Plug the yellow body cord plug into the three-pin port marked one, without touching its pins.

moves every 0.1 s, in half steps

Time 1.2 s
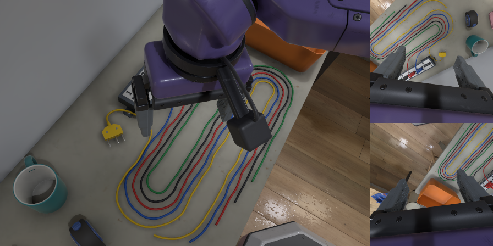C563 R605590334500600500403500474094e686536312 L509593295500600500403500474094e585525262

L500500500500500500461
L495510504
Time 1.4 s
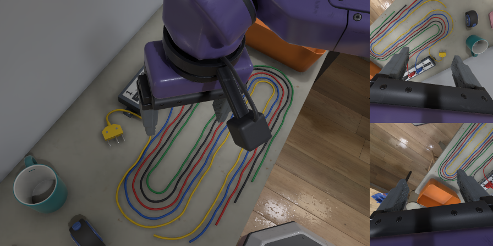C563 R605590334500600500403500474094e686536312 L509593295500600500403500474082e585525262

L489524509499498498500
L479546519497496500500
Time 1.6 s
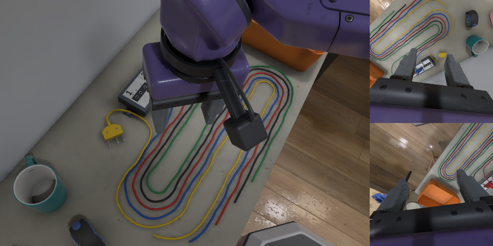C563 R605590334500600500403500474094e686536312 L509594296500600500404500474055e584525262

L469570528496494498500
L459592538494492499500
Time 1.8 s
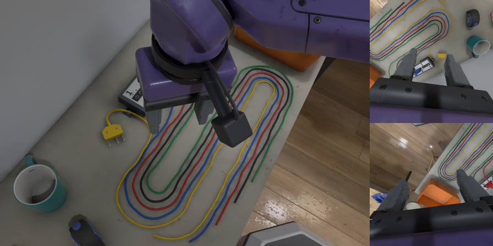C563 R605590334500600500403500474094e686536312 L507598297500600499404500473055e582526265

L451606544493490498500
R500500500 L446616548492490499500e426548575
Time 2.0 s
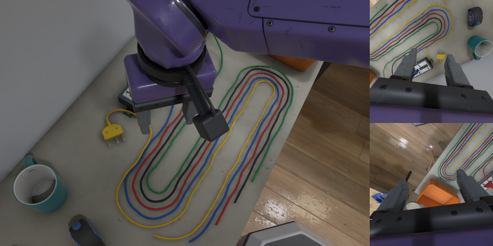C563 R605590334500600500403500474094e686536312 L503607302501600497405500470055e577528269

L445620549493490498500e423556577
L443624551493490498500
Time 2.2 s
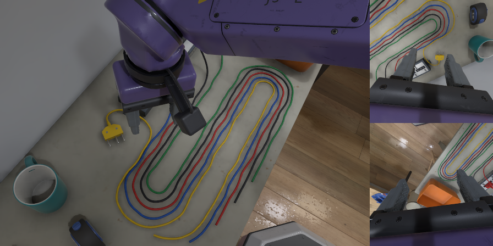C563 R605590334500600500403500474094e686536312 L500614304502600495405500468055e571532275

L443624551493490498500
L443624551494490499500
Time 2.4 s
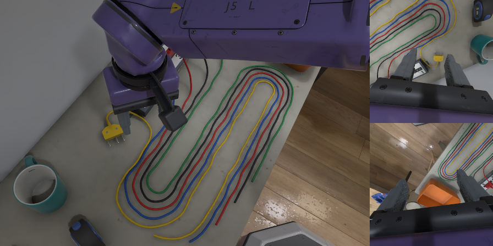C563 R605590334500600500403500474094e686536312 L494625309504600492406501465055e565537280

L443624551494490499500
L445624549494490499500
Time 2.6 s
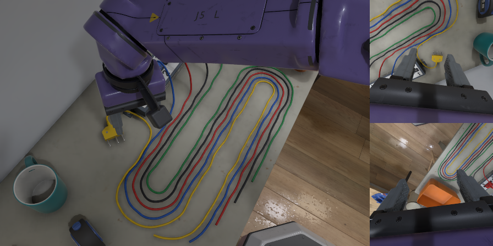C563 R605590334500600500403500474094e686536312 L490634313504599491407501463055e558543285

L445624549493490498500e423608551
L445624549493490498500e425618545
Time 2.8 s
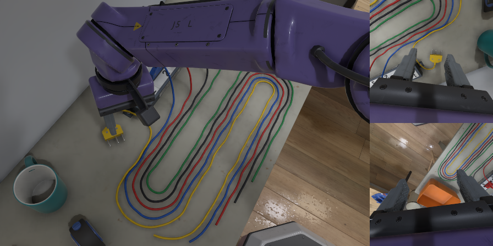C563 R605590334500600500403500474094e686536312 L487641316505599489408501461055e552550289

L443624551493490498500e424628536
L445620549494490499500e429632526
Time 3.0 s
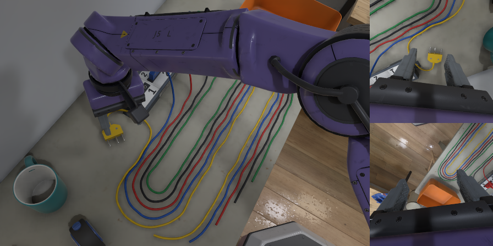C563 R605590334500600500403500474094e686536312 L483650319506599487409501458055e547559292

L447612545494490499500
L456596538497492500500
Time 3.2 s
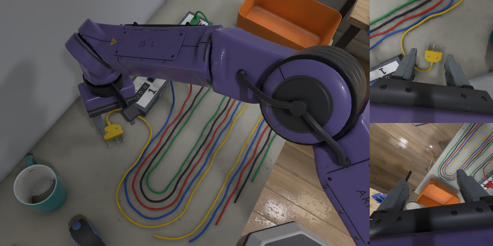C563 R605590334500600500403500474094e686536312 L478661324508599485410500456055e541569294

L465576530497494500500
L475550520
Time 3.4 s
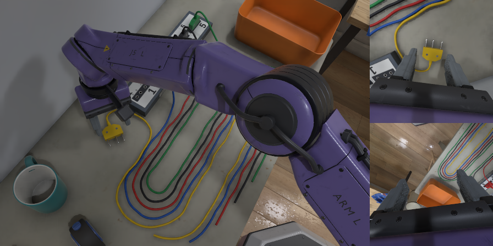C563 R605590334500600500403500474094e686536312 L475667326508598484411500454055e537578293

L486528511
hold
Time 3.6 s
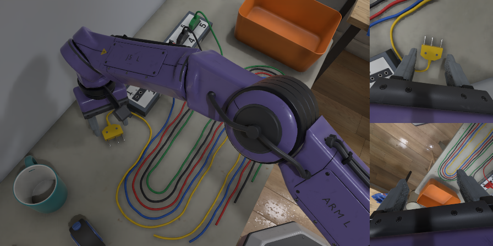C563 R605590334500600500403500474094e686536312 L474669327508598484411500454055e535583293

hold
hold
hold
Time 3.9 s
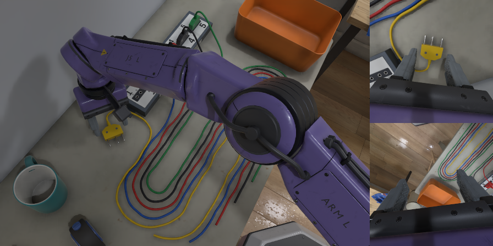C563 R605590334500600500403500474094e686536312 L474670327508598484411500454055e535584293

L500502500
L500514500
L500528500
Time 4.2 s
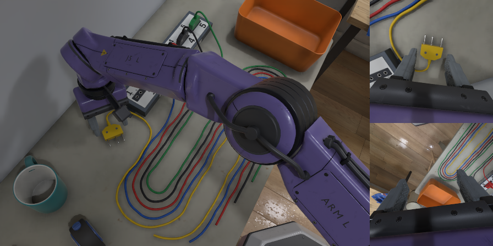C563 R605590334500600500403500474094e686536312 L474670327508598484411500454055e535584293

L500538500
L500540500
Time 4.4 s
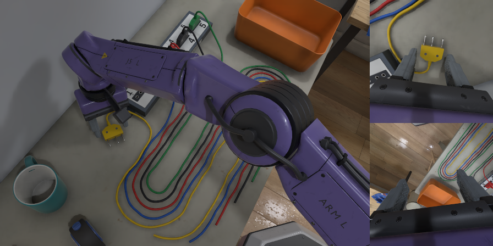C563 R605590334500600500403500474094e686536312 L474673327508598484411500454055e534586293

L500530500
L501518502
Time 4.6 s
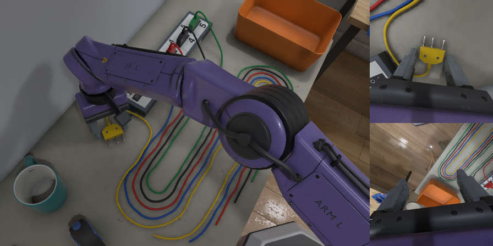C563 R605590334500600500403500474094e686536312 L474675327508598484411500454055e534588293

hold
hold
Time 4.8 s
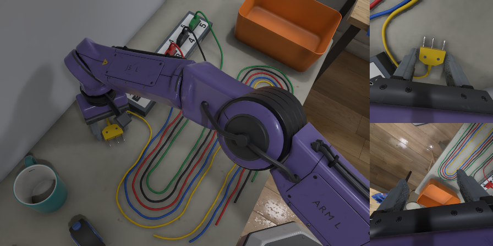C563 R605590334500600500403500474094e686536312 L474676327508598484411500454055e534589293

hold
L500500500500502500500
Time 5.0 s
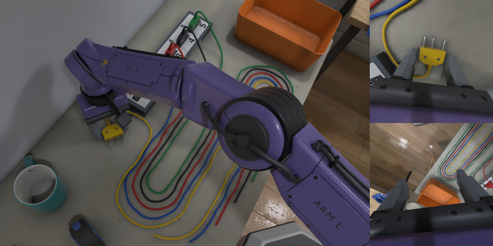C563 R605590334500600500403500474094e686536312 L474676327508598484411500454055e534589293

hold
hold
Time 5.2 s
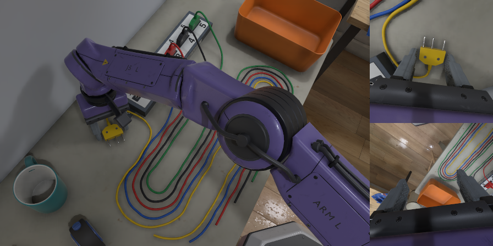C563 R605590334500600500403500474094e686536312 L474676327508598484411500454055e534589293

hold
L502500499500500500496
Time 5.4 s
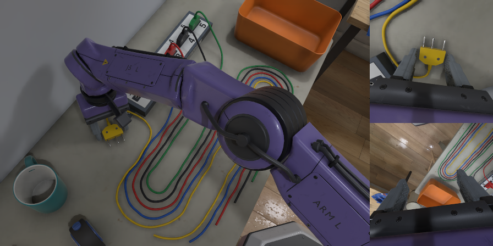C563 R605590334500600500403500474094e686536312 L474676327508598484411500455053e534589293

hold
L502500499500500500496
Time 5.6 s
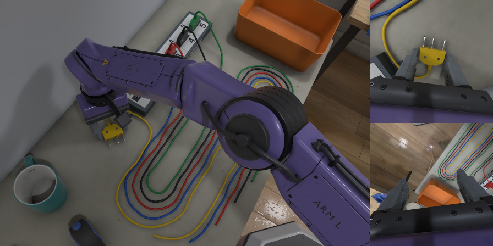C563 R605590334500600500403500474094e686536312 L474676327508598484411500454047e534589293

hold
L500500500500500500496
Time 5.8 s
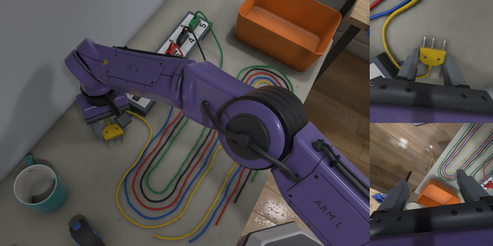C563 R605590334500600500403500474094e686536312 L474676327508598484411500455045e534589293

hold
L500500500500500500496
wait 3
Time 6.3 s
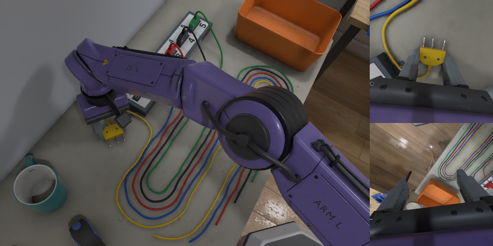C563 R605590334500600500403500474094e686536312 L474676327508598484411500455044e534589293

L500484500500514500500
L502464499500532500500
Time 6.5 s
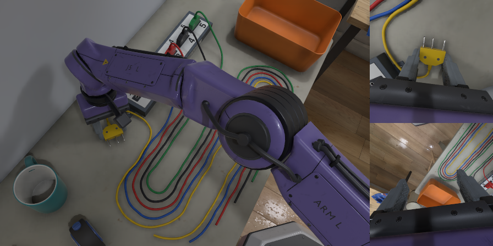C563 R605590334500600500403500474094e686536312 L474676327507598484410500457044e534589293

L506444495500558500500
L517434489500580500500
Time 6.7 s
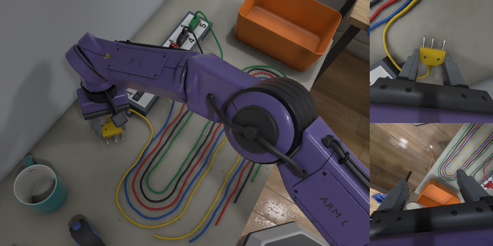C563 R605590334500600500403500474094e686536312 L474672327505599484405500470044e535585293

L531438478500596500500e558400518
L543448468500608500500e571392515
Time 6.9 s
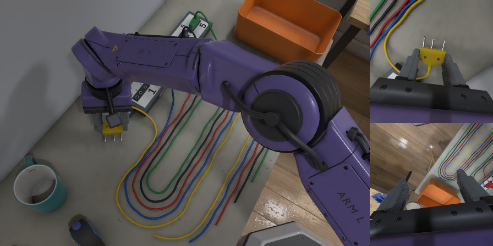C563 R605590334500600500403500474094e686536312 L476667325501599483400500495045e538577294

L553460457498616501500
L559470452498620501506
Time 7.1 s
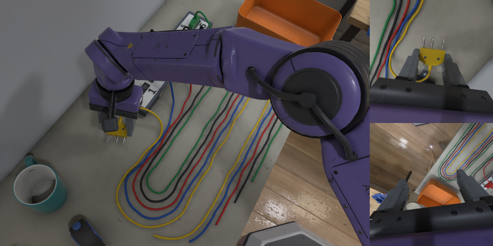C563 R605590334500600500403500474094e686536312 L480664323496599484403500524045e544569296

L564476449497622500506
L567480449497622500500
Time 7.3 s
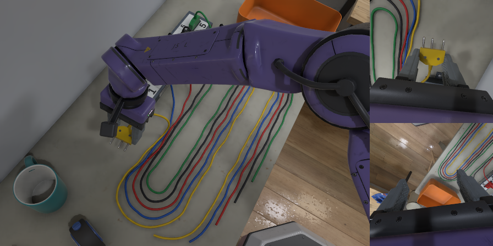C563 R605590334500600500403500474094e686536312 L485662319490599486415499553045e549561295

L564484449497622500500
L556490452499622498500
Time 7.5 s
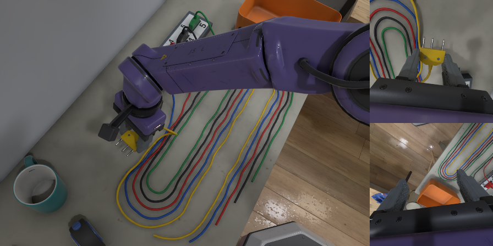C563 R605590334500600500403500474094e686536312 L490661315486598489436500577045e552554292

L536500458499622498500e494436441
L509516470500616500500
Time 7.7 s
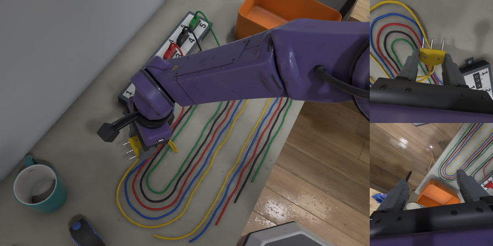C563 R605590334500600500403500474094e686536312 L493661312484599494463500593045e553548287

L467538485500600500500
L432556501500580500500
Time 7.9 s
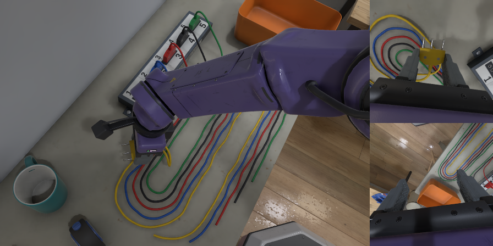C563 R605590334500600500403500474094e686536312 L491664310483599498488500599045e549546283

L409564511500562500500
L402566515500550500500
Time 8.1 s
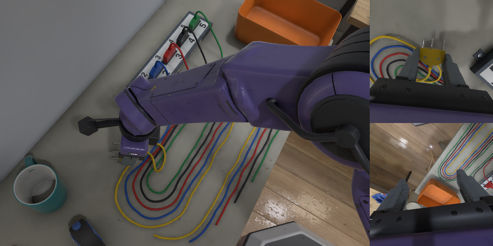C563 R605590334500600500403500474094e686536312 L484669312483599500505500600045e542550281

L416558511501534502500
L437548507501522502500
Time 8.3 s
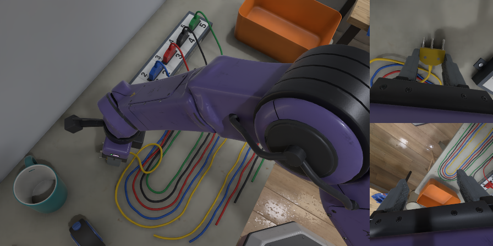C563 R605590334500600500403500474094e686536312 L479672312484599501513501599045e535556280

L463532504
hold
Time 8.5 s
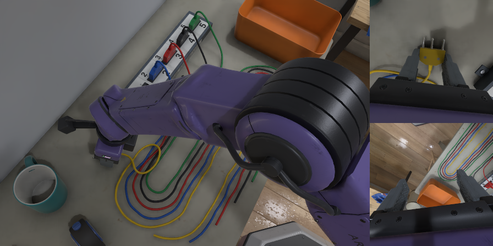C563 R605590334500600500403500474094e686536312 L475675313484599503517500599045e531560279

hold
hold
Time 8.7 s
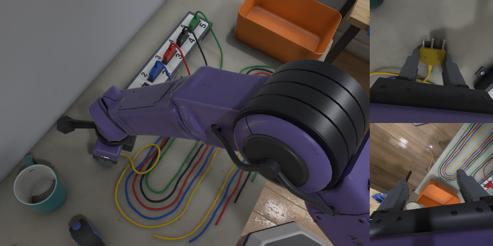C563 R605590334500600500403500474094e686536312 L474676313483598503517500598045e531561279

hold
hold
L497504500500500500527
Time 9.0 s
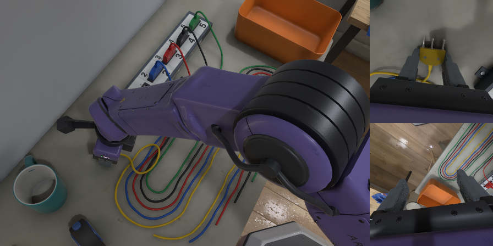C563 R605590334500600500403500474094e686536312 L474676313483598503518500598045e531561279

hold
hold
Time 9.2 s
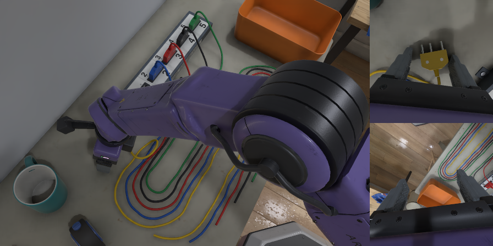C563 R605590334500600500403500474094e686536312 L474676313483598503518500598072e531561279

L500500500
L500492500501498502500
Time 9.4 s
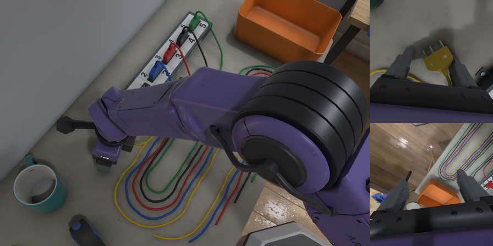C563 R605590334500600500403500474094e686536312 L474676313483598503518500598072e531561279

L500476500501494504500
L498464501502486519500
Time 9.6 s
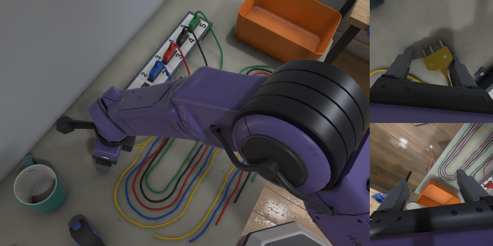C563 R605590334500600500403500474094e686536312 L474676313483598503517500598072e531560279

L498460504503472536500
L495466504502458557500
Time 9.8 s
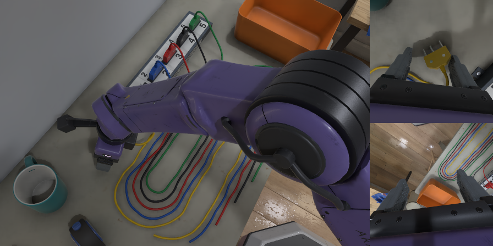C563 R605590334500600500403500474094e686536312 L473673313479598503514500599072e535557282

L493476503499448572500
L491484505494444579500
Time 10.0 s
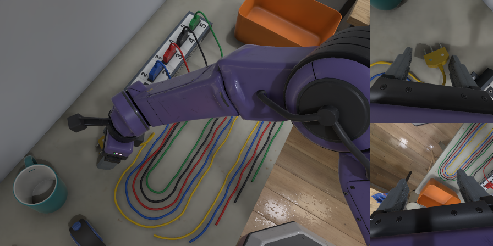C563 R605590334500600500403500474094e686536312 L473670313461592499499501600072e546558291

L492490506490444580500
L497494513490452570500e690680599
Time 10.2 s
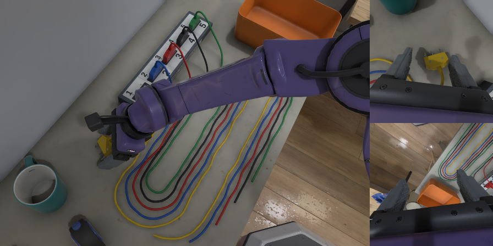C563 R605590334500600500403500474094e686536312 L472670313447585492488502599072e561567302

L501496514490462557500
L506498513491474540500
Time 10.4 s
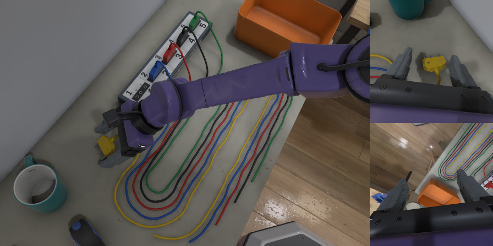C563 R605590335500600500403500474094e686536312 L471669313433571480472501596072e574580308

L505500509
hold
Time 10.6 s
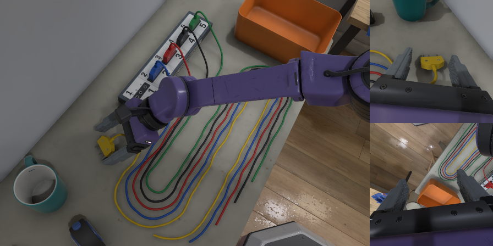C563 R605590334500600500403500474094e686536312 L472669314428565475467500594072e579588310

hold
hold
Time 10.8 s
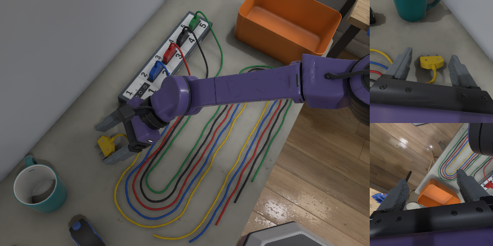C563 R605590334500600500403500474094e686536312 L472669315427564474466500594072e580589310

hold
hold
L500502500500494500500
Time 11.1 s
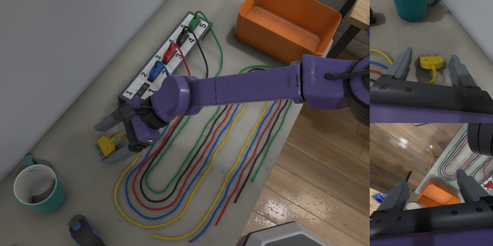C563 R605590334500600500403500474094e686536312 L472669315427563474466500594072e580590310

L498502501500488500500
L495504504500480500500
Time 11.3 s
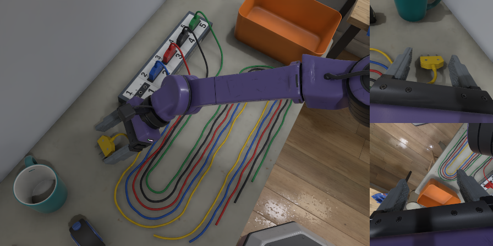C563 R605590334500600500403500474094e686536312 L472669315428563472464500593072e580590310

L495508507498476501500
L495510507498474501500
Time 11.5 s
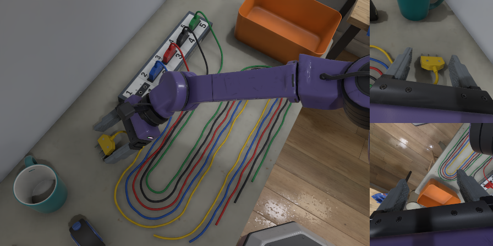C563 R605590334500600500403500474094e686536312 L471669315430563468459500591072e578592310

L495516507500474500500
L497524505500480500500
